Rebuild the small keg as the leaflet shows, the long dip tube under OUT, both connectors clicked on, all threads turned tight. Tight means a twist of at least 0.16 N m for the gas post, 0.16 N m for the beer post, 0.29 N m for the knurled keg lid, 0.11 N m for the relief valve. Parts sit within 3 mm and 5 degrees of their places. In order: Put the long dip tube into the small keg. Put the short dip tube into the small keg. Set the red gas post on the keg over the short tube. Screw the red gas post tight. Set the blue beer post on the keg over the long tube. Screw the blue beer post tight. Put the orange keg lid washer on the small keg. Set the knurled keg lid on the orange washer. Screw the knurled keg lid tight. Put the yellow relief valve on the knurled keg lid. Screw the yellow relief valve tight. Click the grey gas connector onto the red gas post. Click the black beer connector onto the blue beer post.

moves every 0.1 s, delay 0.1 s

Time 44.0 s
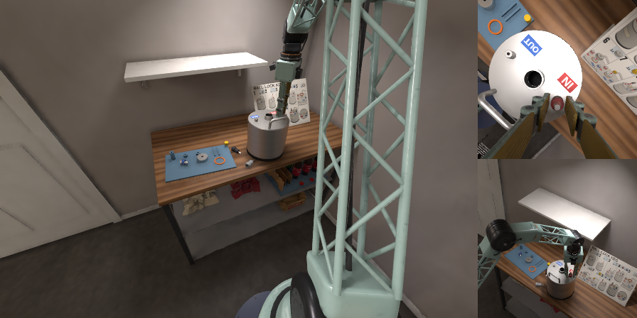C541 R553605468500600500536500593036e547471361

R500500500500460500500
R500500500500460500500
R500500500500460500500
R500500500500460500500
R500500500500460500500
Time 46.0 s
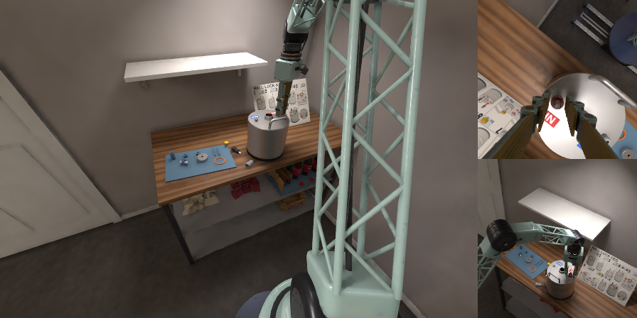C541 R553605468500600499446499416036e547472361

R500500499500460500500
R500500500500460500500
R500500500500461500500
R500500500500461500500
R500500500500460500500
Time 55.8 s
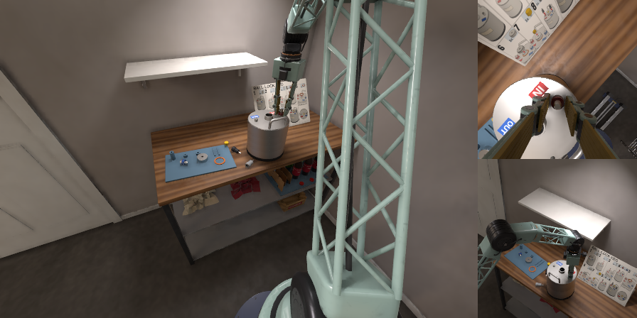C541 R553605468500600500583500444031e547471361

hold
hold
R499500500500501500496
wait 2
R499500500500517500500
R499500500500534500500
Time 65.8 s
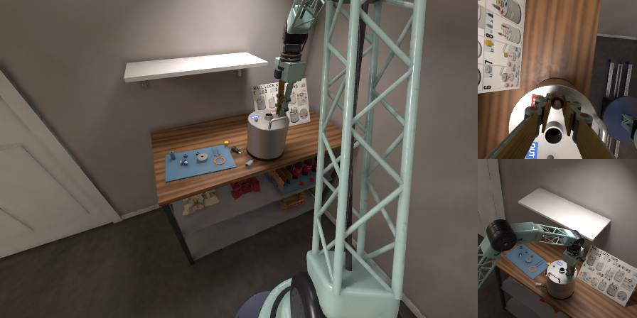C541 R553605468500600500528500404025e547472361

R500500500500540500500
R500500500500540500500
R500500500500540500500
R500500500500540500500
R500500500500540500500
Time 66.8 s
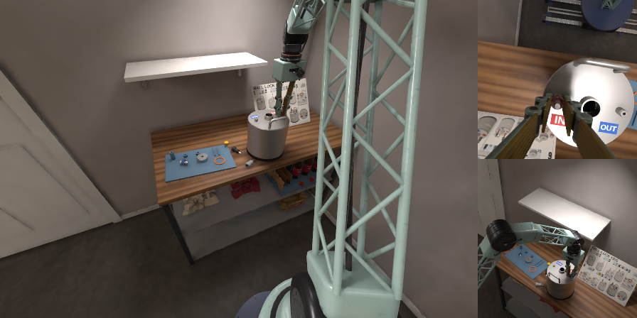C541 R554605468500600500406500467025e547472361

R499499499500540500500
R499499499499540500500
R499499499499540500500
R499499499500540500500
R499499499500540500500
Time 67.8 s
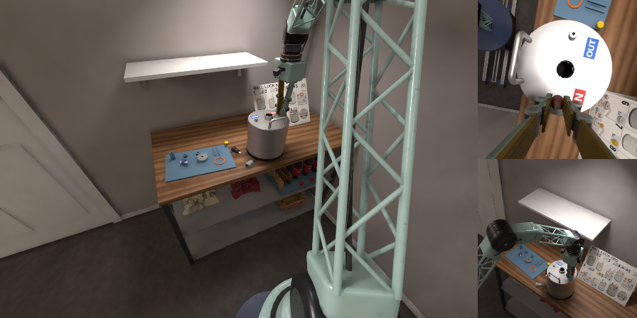C541 R554606468500600500469500595025e547471361

R498499500500537501500
R499499500500534501500
R498499500500533501500
R498499500500534500500
R498499500500534500500
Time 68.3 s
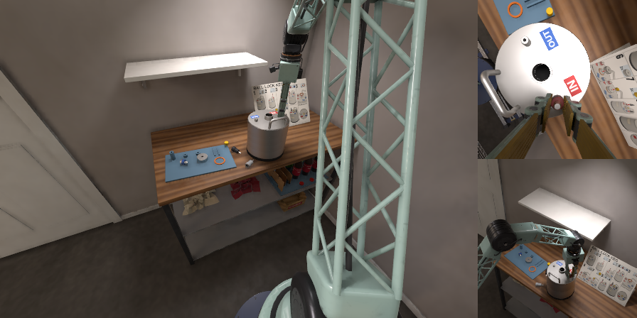C541 R554606468500600500534500594025e547471361

R499499500500532500500
R500499500500521501500
hold
hold
hold
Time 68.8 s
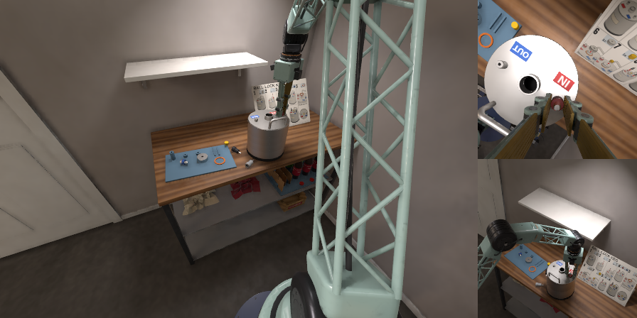C541 R553605468499600500566501575026e547472361

hold
R500499499500500500513
hold
hold
hold
hold
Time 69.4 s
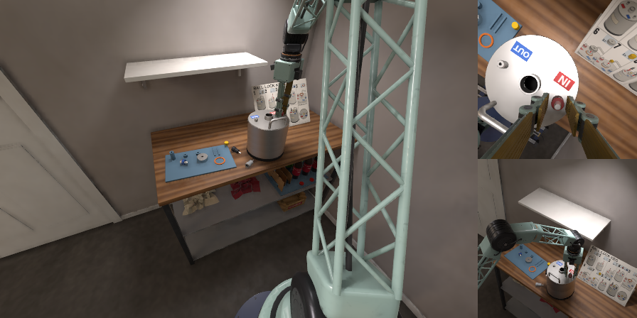C541 R553605468499600500566500575040e547471361

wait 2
R500499500
R499495500
R498488500500498500500
R494481498500493500506
R487476495500487500500
R478476493500481500500
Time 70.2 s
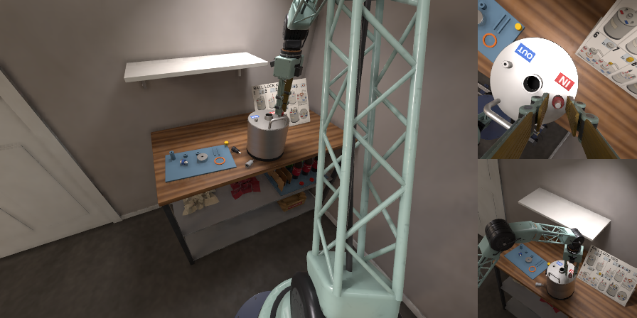C541 R552599467499600500560500580040e546469357

R469479491500474500500
R463485489499471500500
R459491487499470500500
R458499487499470500500
R458502486500470500500
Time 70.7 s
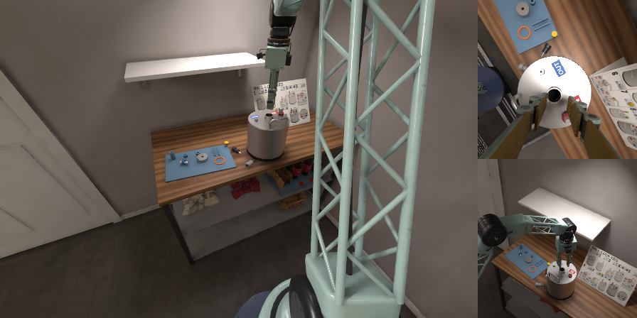C541 R536591463500600500520500598046e539465352

R458505487500470501500
R458509487499469501500
R458511487499469501500
R458512487499470501500
R459513487499469501500
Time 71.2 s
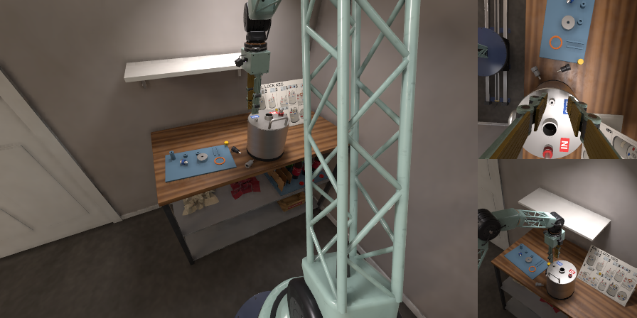C541 R513594455501600500463500593046e529463348

R459516487499469501500
R460516487499470502500
R460516487500470502500
R460518488500470502500
R460518487500469501500
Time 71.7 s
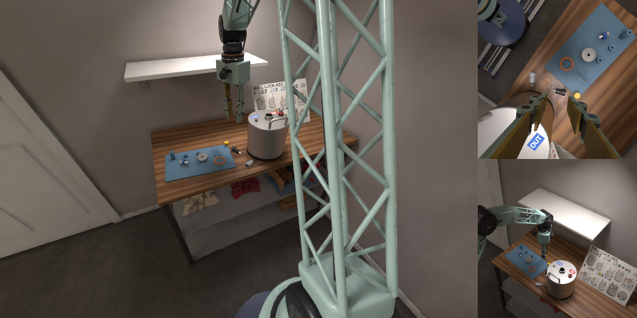C541 R491602448501600500418501557046e518464347

R461519488499469501500
R461519487499469501500
R461521488500470502500
R462521488500470502500
R463521488500470501500
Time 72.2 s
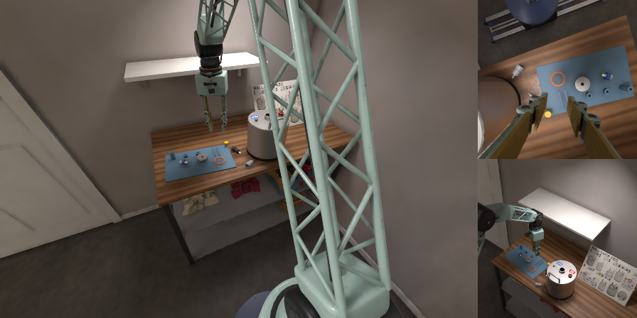C541 R470613442501600500400501502046e507467348

R463521489500471501500
R463522488500471502500
R464522489500471502500
R465523489500470501500
R465524489500470501500
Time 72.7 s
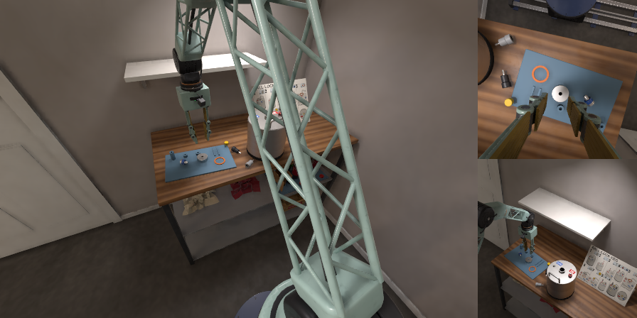C541 R450625435501600500414501449046e495472350

R465525489499470501500
R466525489499470502500
R467526490500472502500
R472524491501475502500
R479521493500481501500
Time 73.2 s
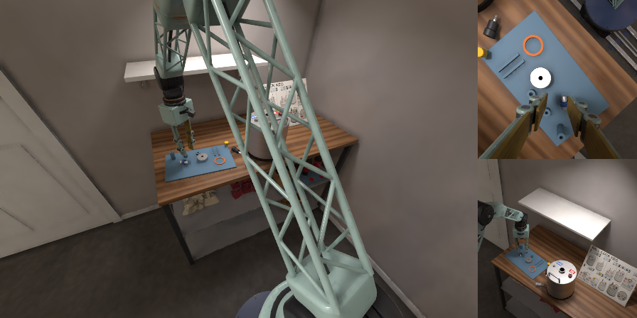C541 R431638429501600499455500411046e481480353

R488516496500489501500
R494510499500495502500
R499505499
R500502500500500501500
hold
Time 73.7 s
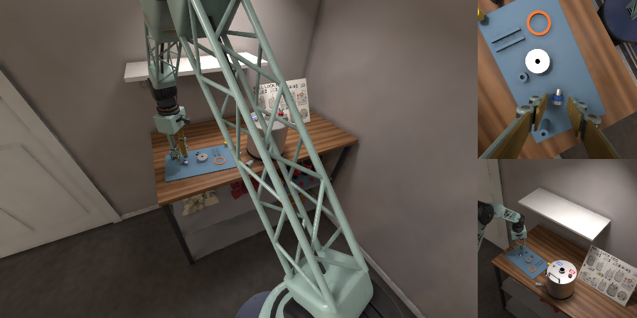C541 R425646427501600499474500403046e476484355

hold
hold
R501504500500500500496
R501508500
R501512500500499500500
R501513499
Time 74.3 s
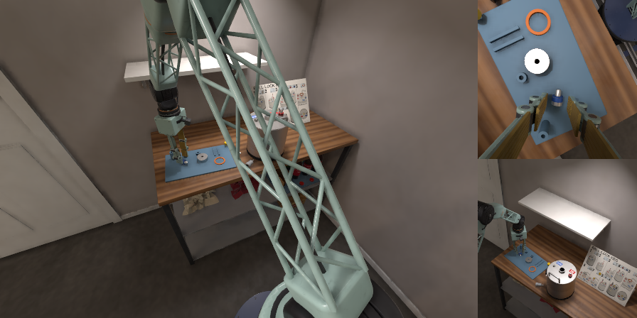C541 R425648427501600499474500403045e476485356

R501512499
R500510500501500501500
R500507500
R500505500
R500502500500500500500
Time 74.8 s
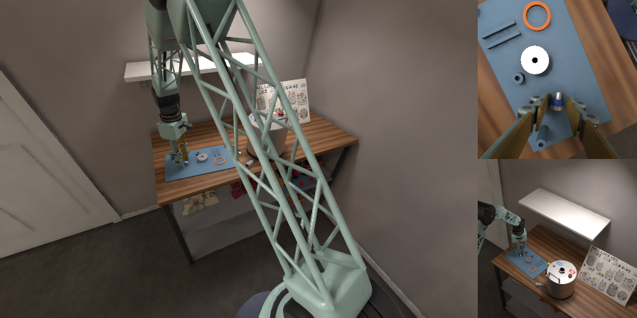C541 R425654427500600500475500403042e475487358

hold
hold
R500500500500500500477
hold
hold
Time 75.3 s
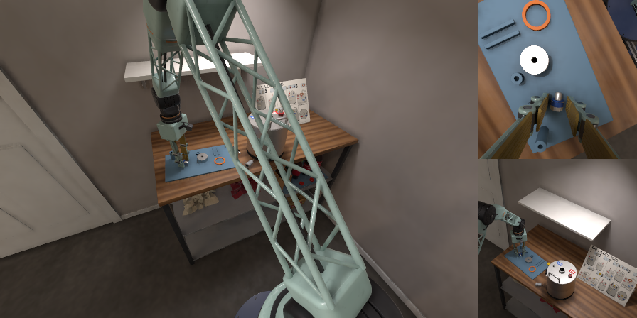C541 R425654427500600500475500403029e475487358

hold
hold
hold
hold
R500500500500500500490
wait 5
R501496501500500499500
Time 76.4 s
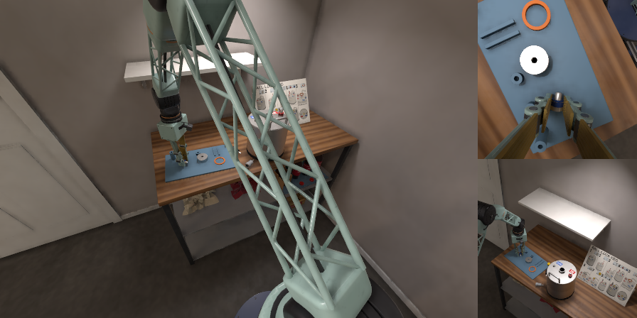C541 R425654427500600500475500403025e475487358

R504491501501499498500
R512481503503497494500
R522473506505495488500
R533467509506492482500
R541464512507490477500
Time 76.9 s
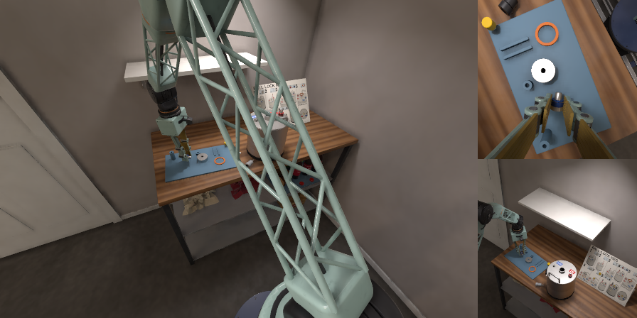C541 R432645429510599505481507402025e476484354

R545463513508490474500
R547465513508491472500
R548466514507491471500
R548467514506491471500
R548467514506492471500
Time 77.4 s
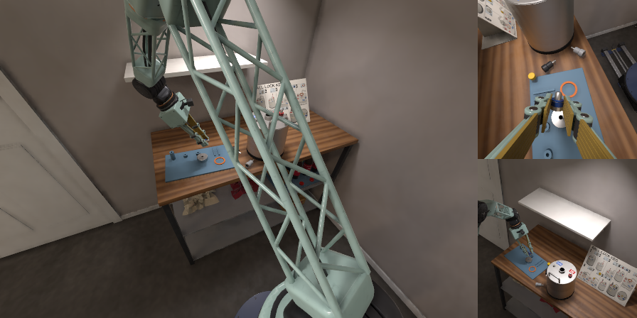C541 R457626436547586521505521402025e475479347

R549468514505492471500
R551469514504493470500
R552470515504494469500
R552471515504494469500
R552472515503495469500
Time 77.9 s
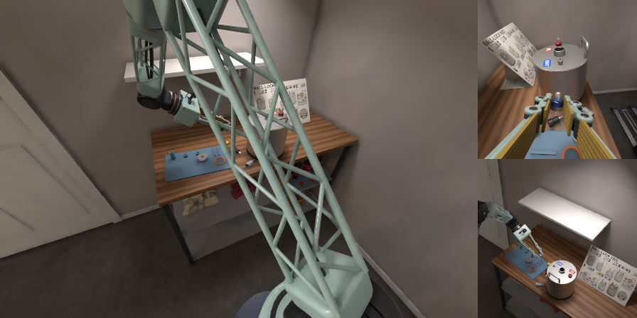C541 R484610444577554534529519406025e472481348

R554476515502496470500
R553482515502497470500
R548490513502498473500
R540498512502499477500
R527504508501500483500
